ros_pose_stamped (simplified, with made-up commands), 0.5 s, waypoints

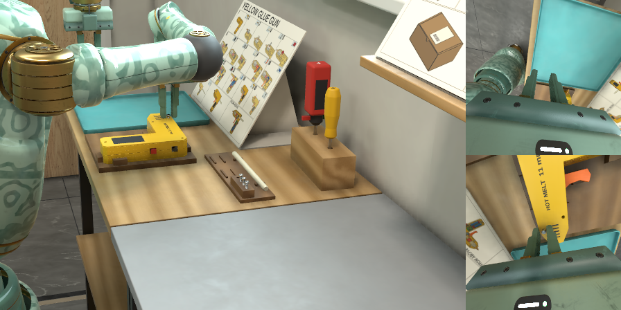R 534 50 66, 0 0 -100, -95 33 1, 14. L 443 259 160, 0 0 -100, 94 -33 0, 25. Base. Camera -347 -1388 616, 56 75 -36, 81 -59 2
right_pose: {position: {x: 0.5340, y: 0.0502, z: 0.0661}, orientation: {x: 0.581, y: -0.814, z: -0.003, w: 0.001}}
right_gripper: {position: 0.0142}
left_pose: {position: {x: 0.4429, y: 0.2589, z: 0.1603}, orientation: {x: 0.815, y: 0.580, z: 0.000, w: 0.001}}
left_gripper: {position: 0.0246}
base: {forward: 0.0000, left: 0.0000, turn_left: 0.000}

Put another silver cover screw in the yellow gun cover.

right_pose: {position: {x: 0.5315, y: 0.0318, z: 0.0819}, orientation: {x: 0.581, y: -0.814, z: 0.001, w: -0.001}}
right_gripper: {position: 0.0203}
left_pose: {position: {x: 0.4427, y: 0.2589, z: 0.1604}, orientation: {x: 0.815, y: 0.580, z: 0.001, w: 0.001}}
